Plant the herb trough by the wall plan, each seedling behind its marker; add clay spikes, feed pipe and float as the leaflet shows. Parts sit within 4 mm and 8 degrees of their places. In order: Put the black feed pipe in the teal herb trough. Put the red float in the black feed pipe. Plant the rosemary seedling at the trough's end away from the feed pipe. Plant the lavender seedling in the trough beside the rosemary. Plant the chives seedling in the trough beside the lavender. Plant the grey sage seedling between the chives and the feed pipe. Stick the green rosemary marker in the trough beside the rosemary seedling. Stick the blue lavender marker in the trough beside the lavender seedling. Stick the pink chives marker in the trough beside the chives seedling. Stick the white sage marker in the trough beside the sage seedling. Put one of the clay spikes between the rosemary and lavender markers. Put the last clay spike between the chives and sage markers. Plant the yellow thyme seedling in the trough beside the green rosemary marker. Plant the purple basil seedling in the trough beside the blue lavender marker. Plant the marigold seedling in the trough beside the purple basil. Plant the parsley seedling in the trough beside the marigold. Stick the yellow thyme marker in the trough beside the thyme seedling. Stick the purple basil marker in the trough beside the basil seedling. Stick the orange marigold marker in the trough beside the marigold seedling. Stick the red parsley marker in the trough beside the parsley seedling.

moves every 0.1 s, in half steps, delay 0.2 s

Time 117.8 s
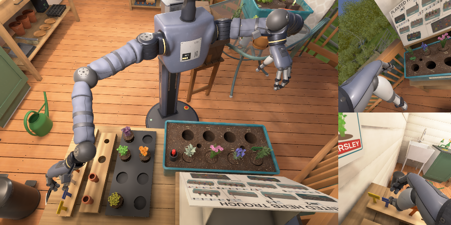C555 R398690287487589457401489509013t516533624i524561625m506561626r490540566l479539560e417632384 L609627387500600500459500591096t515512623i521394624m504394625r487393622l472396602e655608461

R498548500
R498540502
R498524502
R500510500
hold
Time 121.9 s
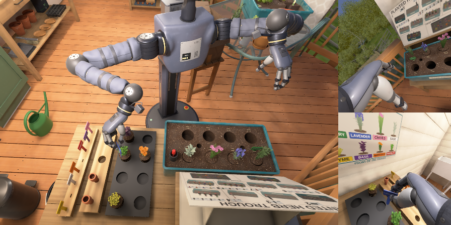C555 R457663323511587452415484451000t515539624i524552625m507552625r490542556l478542551e404630401 L609627387500600500459500591096t515512623i521394624m504394625r487393622l472396602e655608461

R602496531500474500500e541478446
R605494527500474500500
R605496525500474502500
R606494523498472502500
R606494519498472502500e566482442
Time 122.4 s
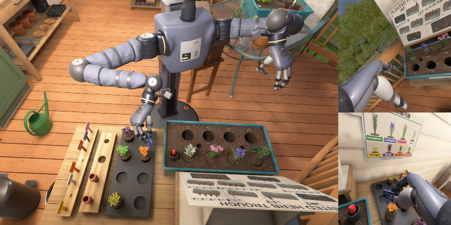C555 R485662332522587456430482431000t515539624i524552625m507552625r490542556l478542551e414626387 L609627387500600500459500591096t515512623i521394624m504394625r487393622l472396602e655608461

R607496515500474502500e572478443
R608494511500474502500e577482448
R610494510500474500500e576484454
R609494505498474500500
R607494501498472502500
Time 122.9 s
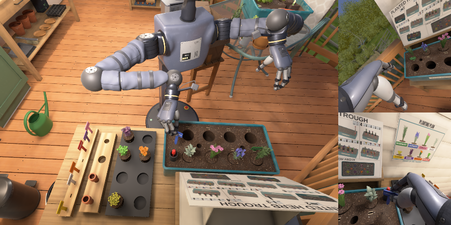C555 R515661338530587461450480416000t515539624i524552625m507552625r490542556l478542551e434622371 L609627387500600500459500591096t515512623i521394624m504394625r487393622l472396602e655608461

R606494499498472502500
R606494497498474500500e575490478
R608494495498474500500e574488482
R609494491498474502500e575492486
R607496489498478502500e575498488
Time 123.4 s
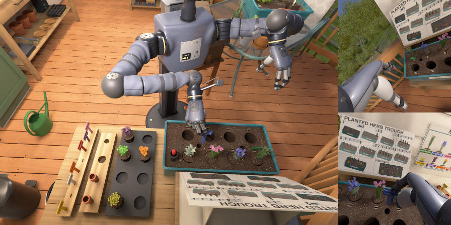C555 R545659338538587468472478406000t515539624i524552625m507552625r490542556l478542551e455619362 L609627386500600500459500591096t515512623i521394624m504394625r487393622l472396602e655608461

R599500490500482500500e574502492
R585506489500488500500e568508495
R564518492498494500500e553514496
R543526495e539516498
R521526495500498498500m499494497r500501499e520516499
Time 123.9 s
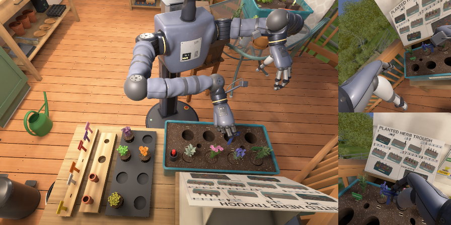C555 R573659336541588475490477403000t515539624i524552625m507552625r490542556l478542551e476619359 L609627387500600500459500591096t515512623i521394624m504394625r487393622l472396602e655608461

R507522497e506512499
Re500504500
hold
hold
R500500502
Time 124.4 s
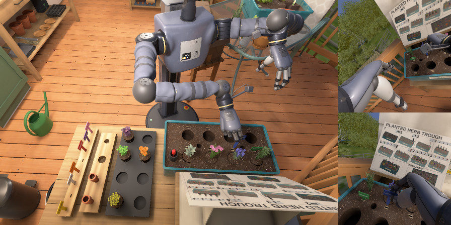C555 R579665335542587476492477403000t515539624i524552625m506552625r490543556l478542551e482622358 L609627386500600500459500591096t515512623i521394624m504394625r487393622l472396602e655608461

hold
R500500500
hold
R498500500
hold
R500508502
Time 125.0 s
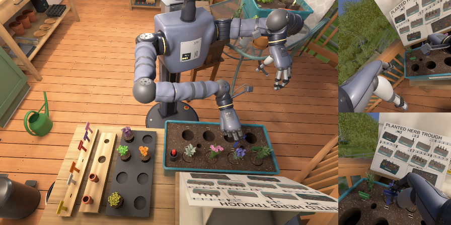C555 R579665335542587476492477403000t515539624i524552625m506552625r490543556l478542551e482622358 L609627387500600500459500591096t515512623i521394624m504394625r487393622l472396602e655608461

R499514504498500498500
R499518504
R500516502
R500514500
R500510498
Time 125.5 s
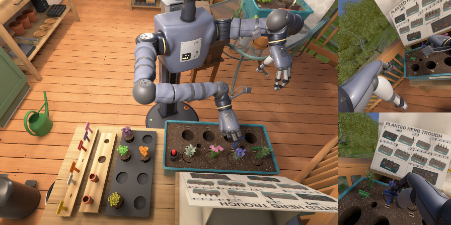C555 R579668336543587475492476403000t515539624i524552625m506552625r490543556l478542551e481624358 L609627387500600500459500591096t515512623i521394624m504394625r487393622l472396602e655608461

R499506496
R498506498
R498506498
R500506498
R500504500
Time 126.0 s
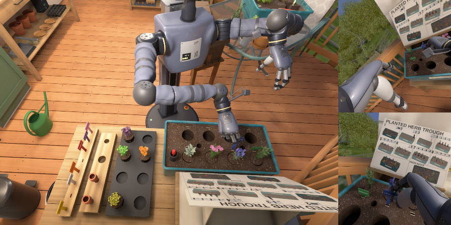C555 R579670335543587475492476403000t515539624i524552625m506552625r490543556l478542551e481625358 L609627387500600500459500591096t515512623i521394624m504394625r487393622l472396602e655608461

hold
hold
R500500500
R500502500
R500508498
R498514498
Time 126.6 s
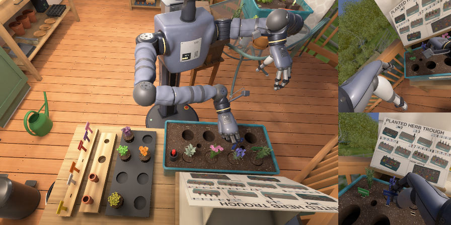C555 R579671335543587475492476403000t515539624i524552625m506552625r490543556l478542551e481626358 L609627387500600500459500591096t515512623i521394624m504394625r487393622l472396602e655608461

R499522494498502500500
R499528492e506512499
R501532492496502501500e510512500 Le500500500
R499534492494504501500e512516500
R499534496494504499500e510518502
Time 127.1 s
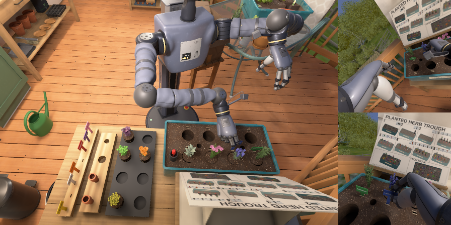C555 R579675334543586474491476403000t515539624i524552625m506552625r490543556l478542551e482628358 L609627387500600500459500591096t515512623i521394624m504394625r487393622l472396602e655607461

R500524498496502499500e506516501
R500520500e502516500
R500512500e502508500
R500508500e502502500
hold
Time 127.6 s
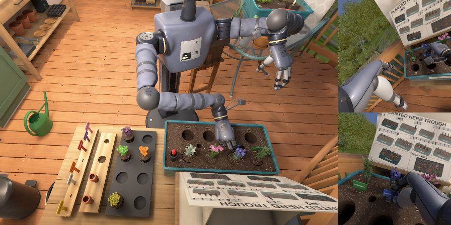C555 R579684332542586470489472405000t515539624i524552625m506552625r490543556l478542551e484633358 L609627387500600500459500591096t515512623i521394624m504394625r487393622l472396602e655608461

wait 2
Rt500505499i499497499m500497499
Rt500499500i500499500m500499500
Rt500498500i500501500m500501500
Rt500497500i500503500m500503500
Rt500497500i500504500m500504500
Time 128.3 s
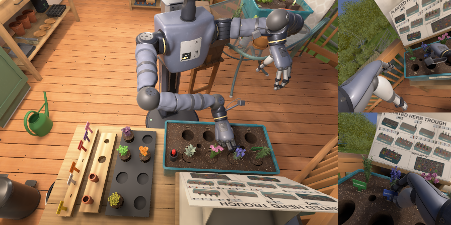C555 R579685332542585470489472405000t515538624i524553626m506553625r490543556l478542551e484633358 L609627387500600500459500591096t515512623i521394624m504394625r487393622l472396602e655608461

Rt500495500i500508500m500507500r500499502l500499501
R500498500t500497500i500506500r500498506l501498505
Rm500504500r500499504l500499503
Rr500499503l501499506
Rr500499505l500499504
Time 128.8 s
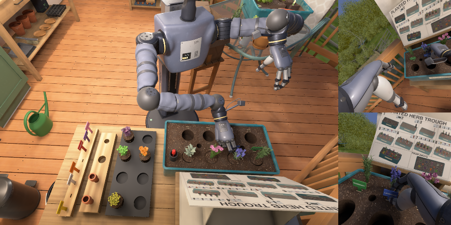C555 R579685332542586470489472405012t515533624i524561625m506560625r490541559l478540554e484633358 L609627387500600500459500591096t515512623i521394624m504394625r487393622l472396602e655608461

R496492499
R491482503m500501501r500500504
R487464504l501500501
R483444505r500500501
R481428503500502500500e480456501
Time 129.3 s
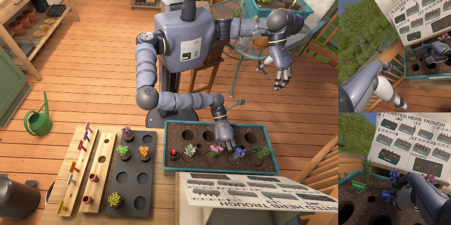C555 R578682333542586470489472405013t515533624i524561626m506561626r490540565l478539558e483632358 L609627386500600500459500591096t515512623i521394624m504394625r487393622l472396602e655608461

R484412501500504500500e484450501
R480410497500508500500e483452503
R467420491502512498500e477458504
R452440486502516498500e467472505
R436456480502518498500e459480505
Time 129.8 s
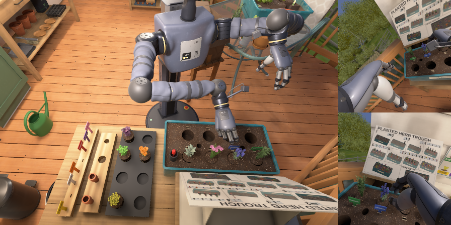C555 R572661333541585468484472405013t515533624i524561626m506561626r490540566l479539559e478621358 L609627387500600500459500591096t515512623i521394624m504394625r487393622l472396602e655608461

R423478475502520498500e448492506
R411496473502522498500e436496508
R401508474502524498500
R393514473502526498500
R388518476502528498500e424512518
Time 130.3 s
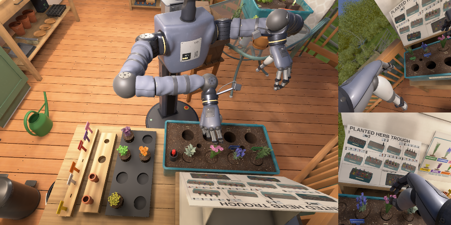C555 R552653326536585462466474409013t515533624i524561626m506561626r490540566l479539559e465617360 L609627387500600500459500591096t515512623i521394624m504394625r487393622l472396602e655608461

R388518480502528498500e425510522
R389516484502528498500e429514525
R388516490502528498500e426512531
R388516494502526498500
R389516498502526498500
